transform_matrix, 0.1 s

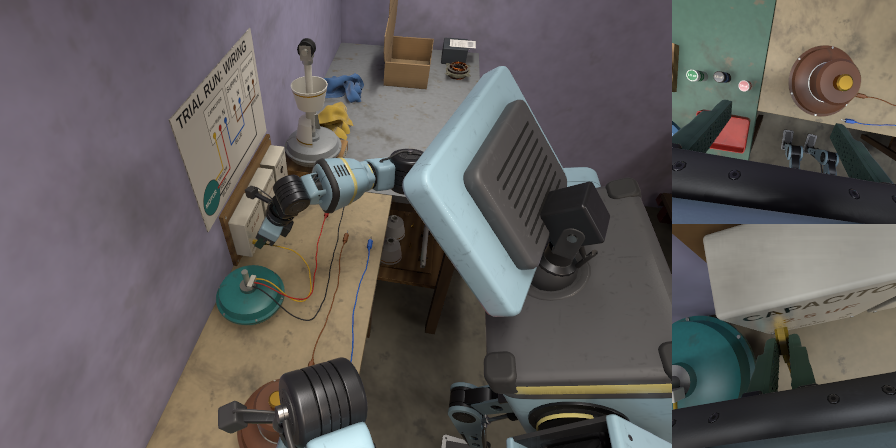R 714 -230 83, 49 0 -87, 0 -100 0, 13. L 454 295 298, 25 0 -97, -1 -100 0, 110. Base. Camera 346 452 922, 16 -67 -72, -98 -22 -2
right matrix: 0.871 0.005 0.491 0.714 0.005 -1.000 0.001 -0.230 0.491 0.002 -0.871 0.083; gripper: 0.013
left matrix: 0.968 -0.012 0.250 0.454 -0.012 -1.000 0.002 0.295 0.250 -0.005 -0.968 0.298; gripper: 0.110
base: 0.000 0.000 0.000

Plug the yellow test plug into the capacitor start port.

right matrix: 0.873 0.004 0.488 0.713 0.005 -1.000 0.001 -0.231 0.488 0.002 -0.873 0.082; gripper: 0.024
